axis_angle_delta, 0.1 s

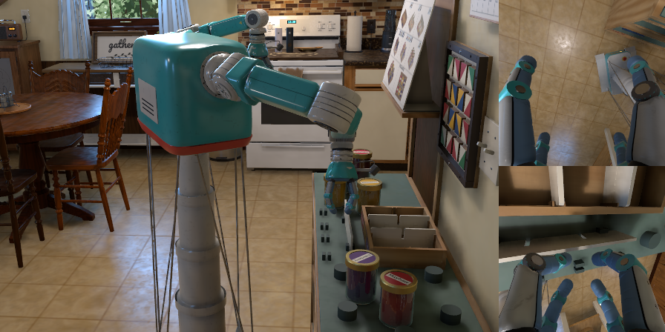R 258 -436 92, -19 -32 -93, -94 -21 27, 37, tips 0 -25 123, 25 0 123, 0 25 123, -25 0 123. L 390 341 319, 0 0 -100, 53 -85 0, 126, tips 0 73 123, 73 0 123, 0 -73 123, -73 0 123. Base. Camera -527 -1585 687, 39 86 -32, 91 -42 -2

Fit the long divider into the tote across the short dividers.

right position: 1.4 -0.7 -0.7; rotation: 0.55 -0.69 -0.48 0.1; gripper: 3.0; thumb: 0.0 0.4 -0.1; index: -0.6 0.0 -0.1; middle: 0.0 -0.5 -0.1; ring: 0.5 0.0 -0.1
left position: 0.0 0.0 0.0
base: 0.0 0.0 0.0
